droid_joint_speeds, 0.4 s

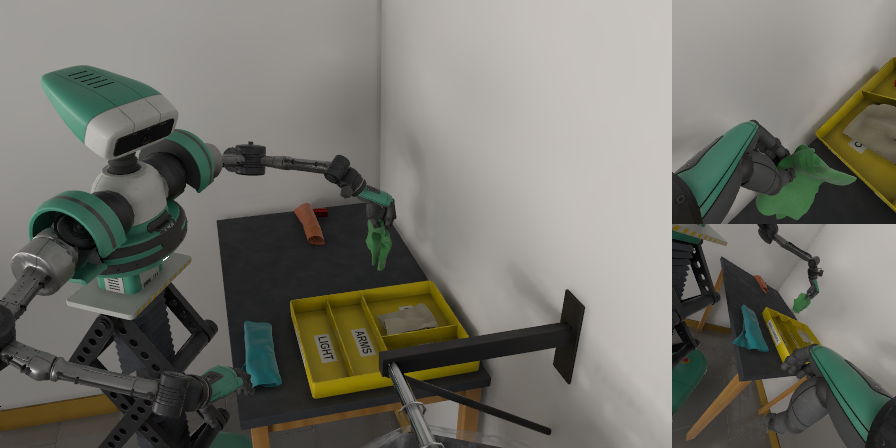R joints 52 85 -68 102 139 -60 -89, 381 -295 145, 3 26 -96, 14 95 26, 68, tips 15 5 125, 21 88 125, 4 89 126, -13 89 122, -27 89 109. L joints 26 70 -21 106 43 -66 45, 529 423 202, 12 4 -99, -94 -32 -13, 1, tips 15 -34 125, 21 -50 125, 3 -50 126, -13 -47 122, -27 -48 110. Torso joints 346. Base. Camera 923 -1144 1069, -29 84 -47, 95 31 -3

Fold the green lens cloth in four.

[0.00, 0.00, 0.00, 0.00, 0.00, 0.00, 0.00, 0.29, 0.000, 0.000, 0.000, 0.000, 0.000, 0.000, 0.000, 0.000, 0.000, 0.000, 0.000, 0.000, 0.000, 0.000, 0.000, -0.77, 0.86, 0.20, 0.07, 0.31, 0.81, 0.40, 1.00, 0.000, 0.000, 0.000, 0.000, 0.000, 0.000, 0.000, 0.000, 0.000, 0.000, 0.000, 0.000, 0.000, 0.000, 0.000, 0.000, 0.000, 0.000, 0.000]
